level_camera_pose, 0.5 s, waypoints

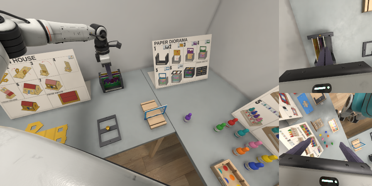R 454 131 35, 0 100 0, -95 0 31, 128. L -187 432 511, 0 100 0, 31 0 -95, 2. Base. Head 18 49. Camera 527, 0 76 65, 100 0 0
R613533259500600500405500531128 L453608378500600500531500405002 B500500500 E500500

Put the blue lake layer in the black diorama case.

L453605378500600500531500405017
